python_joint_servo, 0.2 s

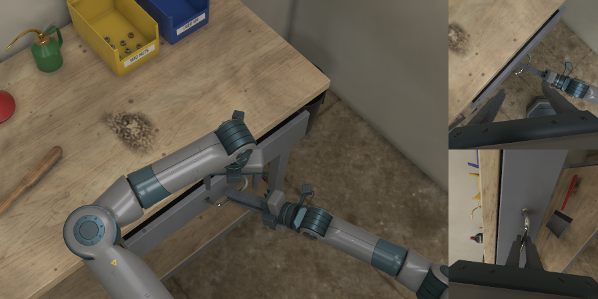R joints 56 4 -75 78 -136 22 -78, 682 291 796, 40 86 -32, -17 -28 -95, 13. L joints 111 50 -95 106 98 -93 63, 602 290 1011, 14 1 -99, 12 -99 1, 100. Torso joints 603. Camera -160 271 2427, 52 3 -86, 8 -100 2
right.servo_j([0.971, 0.065, -1.314, 1.365, -2.367, 0.387, -1.361])
right.gripper.move(0.013)
left.servo_j([1.929, 0.878, -1.654, 1.858, 1.715, -1.617, 1.094])
left.gripper.move(0.100)
torso.move(0.603)

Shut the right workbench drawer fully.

right.servo_j([1.105, -0.065, -1.455, 1.092, -2.144, 0.257, -1.474])
right.gripper.move(0.000)
left.servo_j([1.928, 0.880, -1.653, 1.857, 1.716, -1.617, 1.091])
